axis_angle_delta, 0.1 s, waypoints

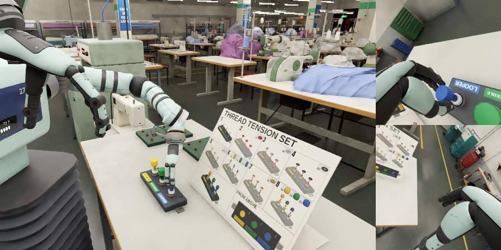R 467 -309 1225, 0 0 -100, 100 0 0, 81, tips 13 -10 103, 18 89 104, 3 90 105. L 505 90 882, 0 -1 -100, -14 99 -1, 27, tips 13 -19 104, 20 -59 105, 6 -59 105. Base. Camera 664 -575 1336, -14 92 -37, 99 15 -1

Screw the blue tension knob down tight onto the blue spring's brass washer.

right position: 0.1 -0.1 -0.1; rotation: -0.75 0.60 -0.27 0.2
left position: -0.2 -0.1 0.0; rotation: -0.01 -0.01 1.00 43.7; gripper: 2.8; thumb: 0.0 0.1 0.0; index: 0.0 0.0 0.0; middle: 0.0 0.0 0.0
base: 0.0 0.0 0.0
